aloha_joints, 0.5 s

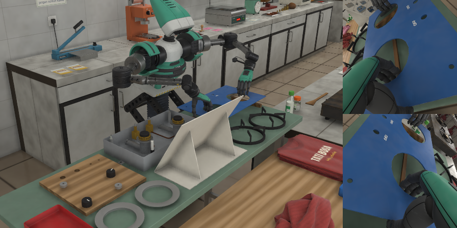R joints 94 71 -86 108 114 -61 -48, 474 -209 62, 0 0 -100, 21 98 0, 55, tips 15 11 124, 21 82 125, 4 80 125, -12 85 121, -27 80 109. L joints 105 72 -98 110 115 -58 -48, 472 207 62, 1 1 -100, -23 97 1, 55, tips 15 -10 124, 21 -80 125, 4 -79 125, -12 -84 122, -27 -78 109. Torso joints 189. Base. Camera 1605 -1723 872, -61 69 -40, 75 66 0
[1.830, 1.250, -1.714, 1.915, 2.016, -1.006, -0.832, 0.57, 0.015, -0.010, 0.124, 0.021, -0.080, 0.125, 0.004, -0.079, 0.125, -0.012, -0.084, 0.122, -0.027, -0.078, 0.109, 1.638, 1.245, -1.497, 1.892, 1.984, -1.069, -0.841, 0.57, 0.015, 0.011, 0.124, 0.021, 0.082, 0.125, 0.004, 0.080, 0.125, -0.012, 0.085, 0.121, -0.027, 0.080, 0.109, 0.189, 0.000, 0.000, 0.000]

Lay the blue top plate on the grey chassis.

[1.974, 1.282, -1.667, 1.975, 2.078, -1.138, -0.739, 0.42, 0.018, -0.024, 0.123, 0.021, -0.073, 0.125, 0.004, -0.078, 0.125, -0.012, -0.080, 0.122, -0.027, -0.077, 0.109, 1.731, 1.314, -1.398, 1.977, 2.036, -1.201, -0.730, 0.42, 0.018, 0.027, 0.122, 0.021, 0.074, 0.124, 0.004, 0.077, 0.125, -0.012, 0.081, 0.121, -0.027, 0.079, 0.109, 0.189, 0.000, 0.000, 0.000]
